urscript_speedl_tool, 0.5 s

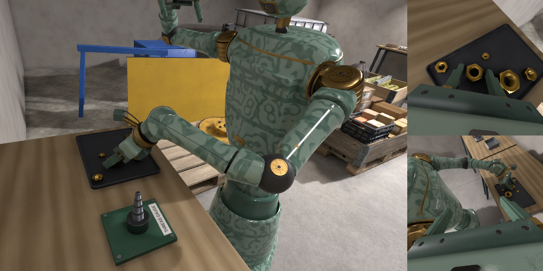R -58 88 928, 31 62 -72, -93 4 -37, 110. L -201 448 592, -67 73 16, 25 2 97, 50. Camera 476, 6 50 86, 99 -13 0

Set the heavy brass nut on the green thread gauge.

speedl(in_tool([0.000, 0.000, 0.000, 0.00, 0.00, 0.00]), a=5) # right
rq_move(0) # right
speedl(in_tool([-0.004, 0.001, 0.008, 0.00, 0.00, 0.00]), a=5) # left
rq_move(138) # left
